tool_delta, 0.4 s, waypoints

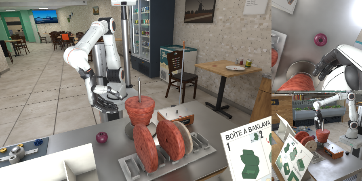R -108 383 712, 88 47 10, -47 88 -6, 48, tips 21 32 176, 30 101 178, 6 101 178, -18 101 172, -39 105 155. Camera 571, -2 40 91, 100 4 0

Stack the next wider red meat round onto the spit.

R526444479484501493510t500495500i500505500m500505500r500505500l500505500
